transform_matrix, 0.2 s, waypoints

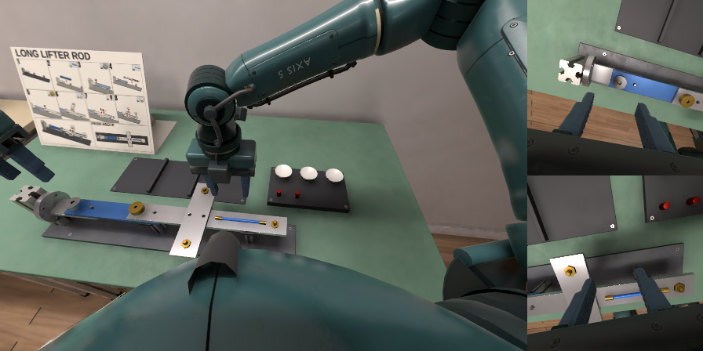R 365 12 139, 0 1 -100, -22 -98 -1, 54. L 416 368 206, 0 0 -100, -24 -97 0, 57. Base. Head -10 50. Camera 105 -13 486, 63 -11 -77, -17 -98 0
right matrix: 0.975 -0.221 -0.002 0.365 -0.221 -0.975 0.008 0.012 -0.004 -0.007 -1.000 0.139; gripper: 0.054
left matrix: 0.970 -0.244 0.005 0.416 -0.245 -0.970 0.002 0.368 0.004 -0.003 -1.000 0.206; gripper: 0.057
base: 0.000 0.000 0.000
head: -0.173 0.873

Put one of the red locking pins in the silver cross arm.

right matrix: 0.984 -0.177 -0.001 0.383 -0.177 -0.984 0.008 -0.032 -0.003 -0.008 -1.000 0.115
left matrix: 0.970 -0.244 0.004 0.416 -0.244 -0.970 0.002 0.368 0.004 -0.003 -1.000 0.206
